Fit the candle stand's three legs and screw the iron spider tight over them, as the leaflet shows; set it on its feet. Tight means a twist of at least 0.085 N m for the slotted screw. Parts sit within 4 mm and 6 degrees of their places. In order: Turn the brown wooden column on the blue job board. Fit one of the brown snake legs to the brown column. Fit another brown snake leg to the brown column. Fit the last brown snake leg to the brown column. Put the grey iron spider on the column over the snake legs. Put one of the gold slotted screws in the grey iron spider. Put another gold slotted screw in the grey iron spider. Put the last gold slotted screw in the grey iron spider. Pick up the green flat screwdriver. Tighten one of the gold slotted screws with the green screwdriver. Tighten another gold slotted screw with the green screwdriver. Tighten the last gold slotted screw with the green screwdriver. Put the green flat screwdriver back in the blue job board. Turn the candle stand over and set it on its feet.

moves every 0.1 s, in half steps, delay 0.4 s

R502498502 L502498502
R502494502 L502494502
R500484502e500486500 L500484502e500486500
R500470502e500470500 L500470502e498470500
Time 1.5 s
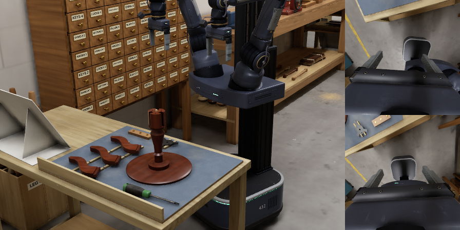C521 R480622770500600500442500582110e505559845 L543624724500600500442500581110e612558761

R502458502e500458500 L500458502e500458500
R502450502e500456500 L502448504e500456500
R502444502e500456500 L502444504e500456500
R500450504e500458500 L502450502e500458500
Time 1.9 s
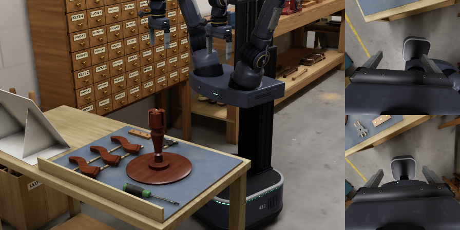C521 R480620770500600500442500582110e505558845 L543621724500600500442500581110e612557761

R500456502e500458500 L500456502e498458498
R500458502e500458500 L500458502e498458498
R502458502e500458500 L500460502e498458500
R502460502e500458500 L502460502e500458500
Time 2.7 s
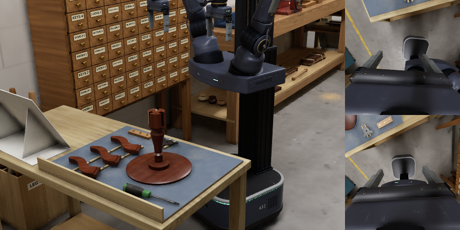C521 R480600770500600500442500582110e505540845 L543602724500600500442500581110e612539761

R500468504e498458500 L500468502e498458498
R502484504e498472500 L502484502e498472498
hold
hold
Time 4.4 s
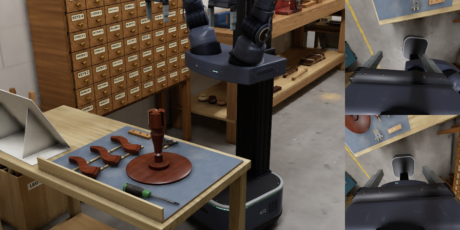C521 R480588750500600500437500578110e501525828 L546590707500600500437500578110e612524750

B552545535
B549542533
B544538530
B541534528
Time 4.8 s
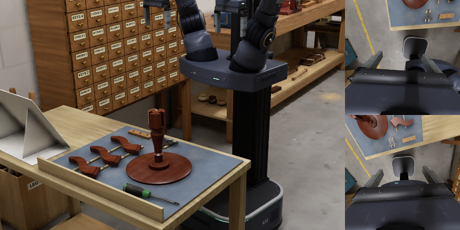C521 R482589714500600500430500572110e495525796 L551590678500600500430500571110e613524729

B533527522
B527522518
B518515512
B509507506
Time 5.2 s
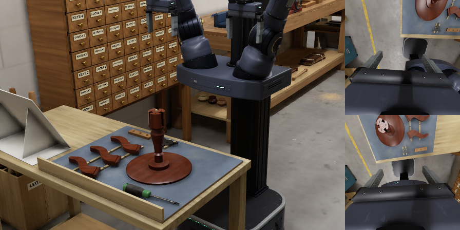C521 R488589680500600500424500565110e493525762 L561590651500600500424500564110e617524706

hold
hold
hold
hold
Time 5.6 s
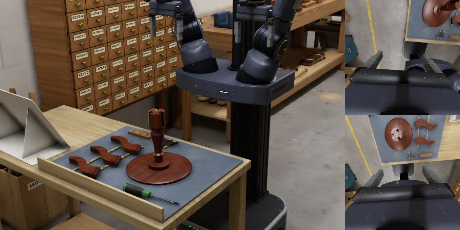C521 R492589663500600501421500561110e493525743 L566590637500600500421500561110e620524694

hold
hold
hold
R496510506500496500495 L488504503500500500496
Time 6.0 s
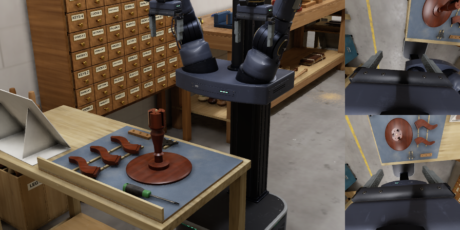C521 R491588664500600500421500561110e493525742 L565590638500600500421500561110e620524694

R487528511500492500490 L474512504500500500493
R472554518500484500500 L448526504
R464574525500478500493 L425536506500500500489
R455592528500474500500 L407544506
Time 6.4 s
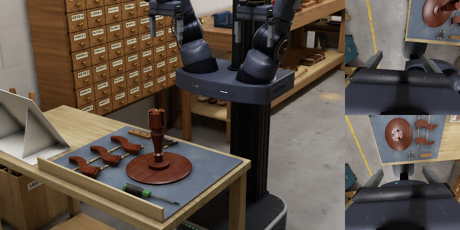C521 R491589664500600500421500561110e493525742 L565590638500600500421500561110e620524694

R451602532498470500495 L397548507498500500496
R449604534498468500500 L393552507
R451602534500468500495 L395550507500500502497
R451604534500468500500 L395552507500500502500
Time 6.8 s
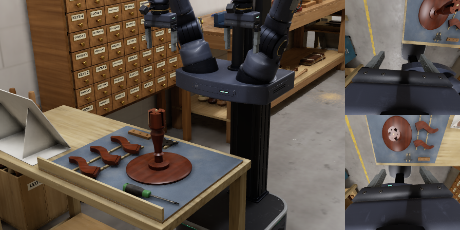C521 R485602667500600501413500550095e490526743 L553596638500600501421500561099e615524687

R451604532500470500495 L395550505498500502496
R449602532500470502500 L395550507
R449604534500470500495 L393552507500500502496
R451604534498468500500 L393552505
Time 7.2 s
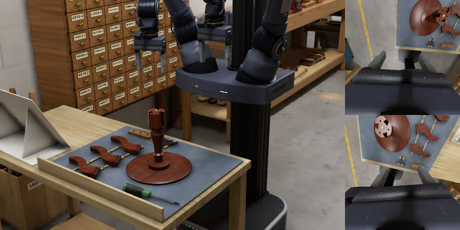C521 R474625673500600500404500528085e484528743 L530608639501600501420500561092e599525674

R451604532498468500495 L395550505500500502496
R451604532500470502500 L397550505
R451602532500470502495 L405548504498500502496
R453602530498470500500 L423546503
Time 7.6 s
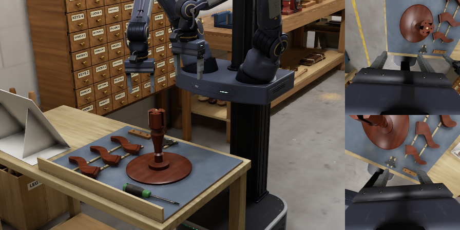C521 R463647680501600501400501506075e475534737 L508619640501600500420500561084e579531665

R453602530498470500495 L446544503
R455598530500472502500 L470550501
R460584527500474502495 L488554499
R472558518500482502500 L500544500
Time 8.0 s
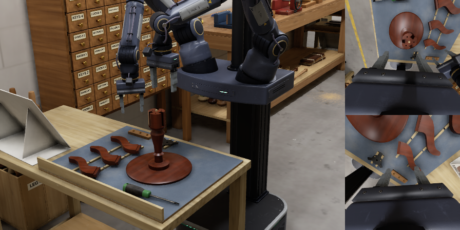C521 R453670686500600500401500483065e464545731 L486630641500600500421500561076e559541661

R483536511500488500500 L502528500
R494514505 L502512500
R500504504 L502504500
R500500502
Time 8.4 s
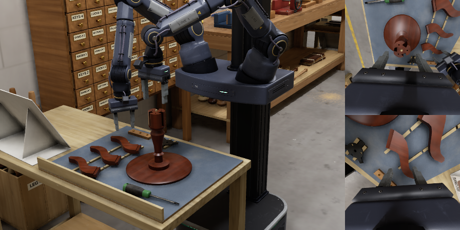C521 R443689692501600500407501463055e453560728 L480641641500600500420500561076e550549659

hold
hold
hold
hold
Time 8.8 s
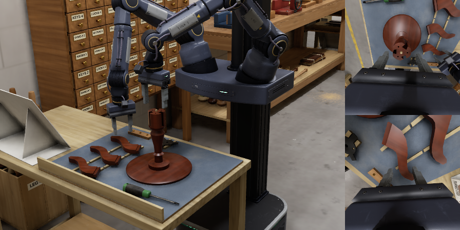C521 R442693693501600500408501460055e450564728 L480644641500600500420500561076e548550659

hold
L504500502
R504496500 L506498503
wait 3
L504504500
L504510500
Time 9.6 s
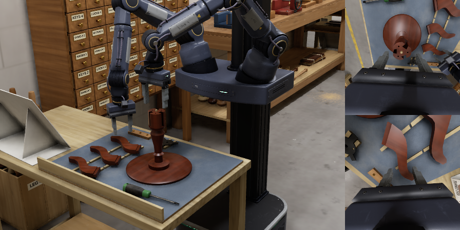C521 R442693693501600500408501460055e450564727 L480644641500600500420500561076e549550659

L504520500
L502528500
L502534500
L502536502
L502530502
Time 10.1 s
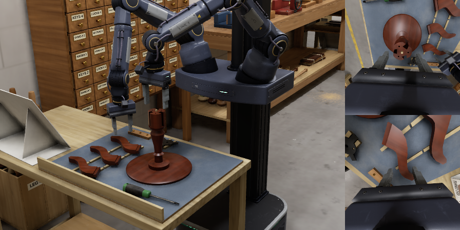C521 R442693693501600500408501460055e451564727 L481645641500600500420500561076e549550659

L504518500
hold
hold
hold
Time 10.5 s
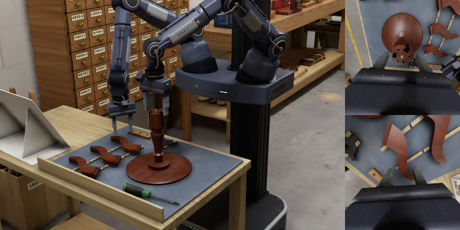C521 R442693693501600500408501460055e451564727 L481652641500600500420500561076e546553658

L502498502500500500460
L502500502500500500460
L502500500500500500460
L502498500500500500460
L502498500500500500460
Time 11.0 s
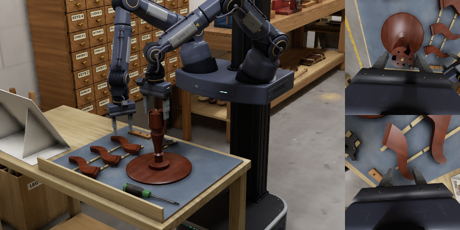C521 R442693693501600500408501460055e451564727 L481654641500600500420500561076e546554657

L502498500500500500490
L502498500500500500490
L502498500500500500490
hold
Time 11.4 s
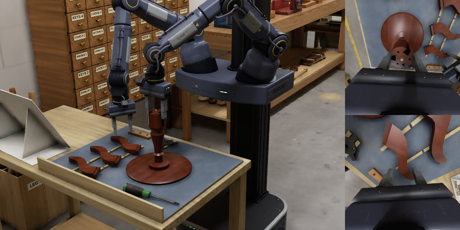C521 R442693693501600500408501460055e451564727 L481655641500600500420500561057e546554657

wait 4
L502490502
L502482502500504500500
L502480500500510500500
L500484500500520502500
L502486500500532500500
L502488502500544500500
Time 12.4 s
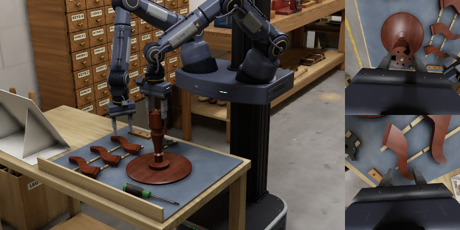C521 R442693693501600500408501460055e451564727 L481654641500600500421500561057e546554657

L502492502500550500500
L502496500500554502500
L502494500500554500500
L502494502500550500500e508514481
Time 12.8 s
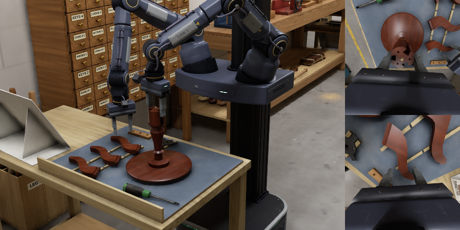C521 R442693693501600500408501460055e451564728 L481652641501600500433500575057e547554657

L502498502500540500500
L502500502500528502500
L504504500500516502500
L502506502500506500500
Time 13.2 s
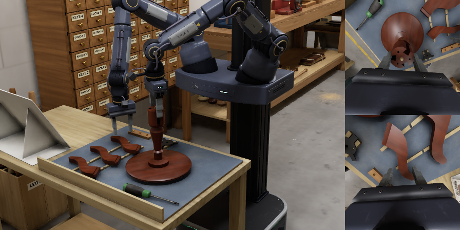C521 R442693693501600500408501460055e451564728 L481652641500600500468500595057e548555654

L504506502
L502502502
hold
L502498500
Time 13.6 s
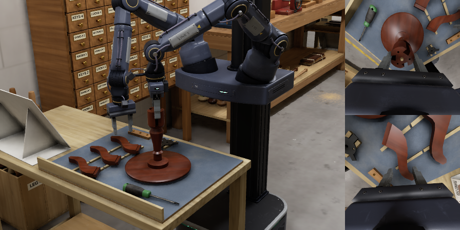C521 R442693693501600500408501460055e451564728 L481653641499600500486500599057e549557651

hold
hold
R502506502500500500497
R502514502500500500496
R502526502
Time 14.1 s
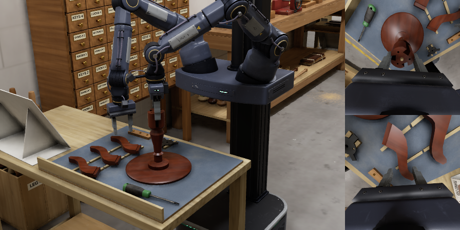C521 R442693693501600500408501460055e451564727 L481655641500600500486500599057e549558651

R502536500
R502542500
R502542502500500500495
R500530502
R502518502
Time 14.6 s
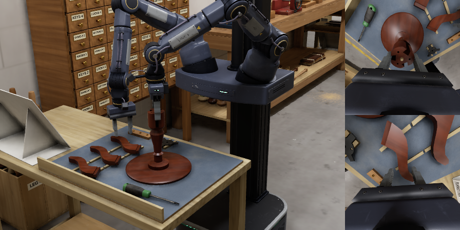C521 R442696693501600500408501460051e450566726 L481655641500600500486500599057e549558651

R502508500
hold
hold
R502498500498500502460 L502502500500502500516
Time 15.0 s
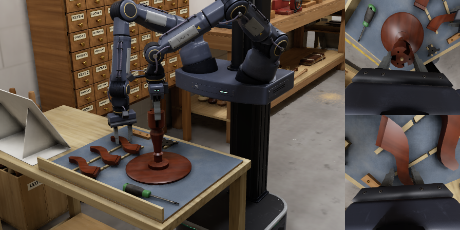C521 R442704693501600500408501460046e448573723 L481654641500600500486500599057e549558651

R502498500498500502460
R502498500500500500460
R502498502500500500460
R502498502500500500469
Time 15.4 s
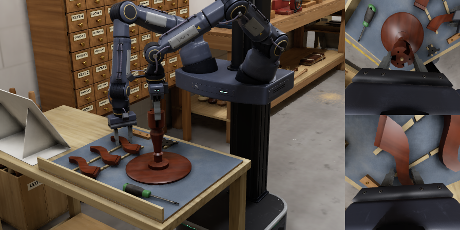C521 R442706693501600500408501460046e448574722 L481654641500600500486500599057e549558651

hold
hold
hold
R502482500 L502484500
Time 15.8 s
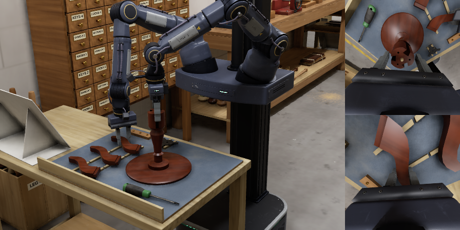C521 R442705693500600499408500460030e449574722 L481655641500600500487500599073e549558651

R502462500 L502466500
R502432500500502500500 L502436502
R504412500500506498500 L502412502500500500497
R512404499499516494500 L502394502500504502500
R522408496497530488500 L501394506504512504500
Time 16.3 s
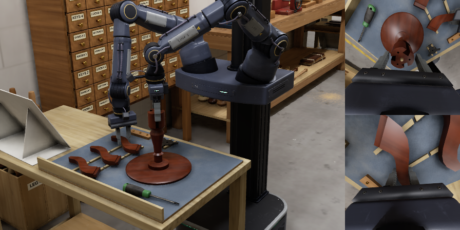C521 R442704693500600500408500460030e449573723 L481654641500600500487500599073e549557651

R533408493498548482500 L499412514507530511496
R541398489500562478500 L496430520510550521492
R547392488502570474500 L495452530513572531500
R547392488504570472500 L493466534513586541496
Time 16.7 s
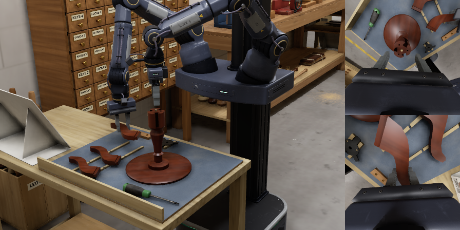C521 R443688693502600499406502466030e451560730 L481637641499600500488500599070e553550654

R547390488507570470500 L491470537506592549500
R547392488511568469500 L491470537502590552496
R547392488515568469500 L491470539495586556500e558534453
R545390488517568467500 L491470537491582561496e557544449
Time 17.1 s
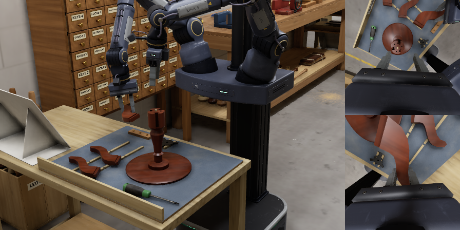C521 R451667691515599495401516506030e456548741 L480622645487599509522494597062e563546652

R547390490519566467500 L493466538484580565500
R545390490521564468500 L493464538480576571496
R543396490523558468500 L493466538476570572500
R539406489523552470500 L491470533474562570495
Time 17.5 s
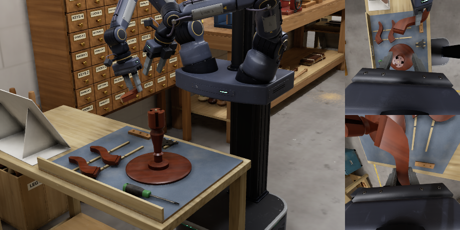C521 R460644689532594490423532554030e464538750 L477616653463589527577513563054e576550644

R527432494516538477500 L487478533477548558500
R516458497511522485500 L481492533482534545500
R508480501505510492500 L471512536490518527500
R504494500 L463526535495508512500
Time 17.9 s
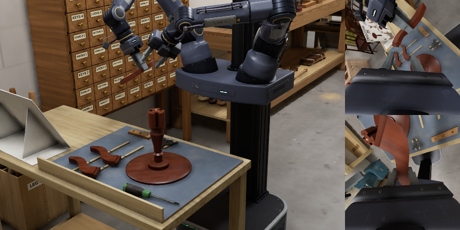C521 R470622686548587485464535587030e471531756 L475609661443570542580559511046e587561634

L469524529
R502500502500500500500 L480516518
L491508509
hold
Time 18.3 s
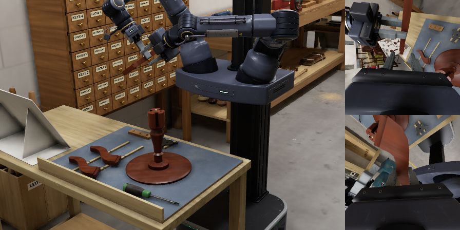C521 R473611685554582483486529595030e473529759 L471607667434556550556581483041e587573628

hold
hold
L498502504500500500495
L493508509500500500491
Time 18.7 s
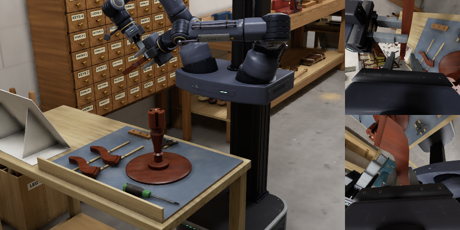C521 R473612685555582483486529595030e473529759 L466611671434555550555582482041e582575628

L485514517
L476520524
L472524526500502500500
L474524524
L480518518
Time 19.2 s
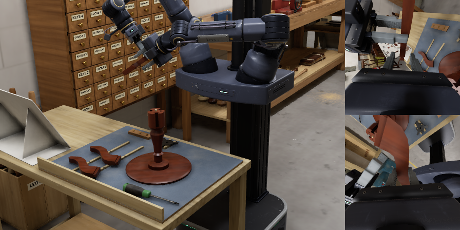C521 R473612685555582483486529595030e473529759 L465612672434555550555582482041e580575628

L489510513500500500468
hold
L500500502
hold
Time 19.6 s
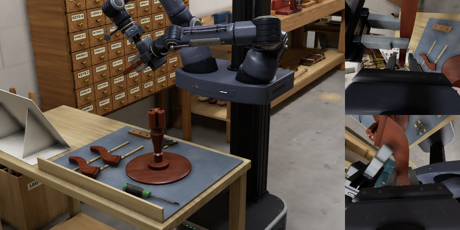C521 R473612685555582483486529595030e473529759 L459617677434555551555582482032e573577629

R502496500500500500515
R504496500500500500513
L502500502
R502498502
R500498504
